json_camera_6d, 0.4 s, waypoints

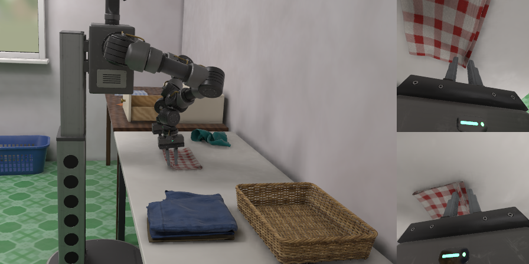R -117 135 2039, 4 96 27, -97 10 -20, 23. L -168 72 2277, 4 96 27, -97 10 -20, 23. Base. Camera 666, 6 -97 -24
{"right": {"position": [-0.117, 0.135, 2.039], "rotation": [0.219, 0.251, -0.943, -0.975, 0.100, -0.200], "gripper": 0.023}, "left": {"position": [-0.168, 0.072, 2.277], "rotation": [0.220, 0.255, -0.942, -0.975, 0.098, -0.201], "gripper": 0.023}, "base": [0.000, 0.000, 0.000]}

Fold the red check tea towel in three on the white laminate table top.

{"right": {"position": [-0.141, 0.135, 2.032], "rotation": [0.218, 0.248, -0.944, -0.974, -0.003, -0.226], "gripper": 0.026}, "left": {"position": [-0.192, 0.072, 2.272], "rotation": [0.221, 0.251, -0.943, -0.973, -0.007, -0.230], "gripper": 0.026}, "base": [0.000, 0.000, 0.000]}
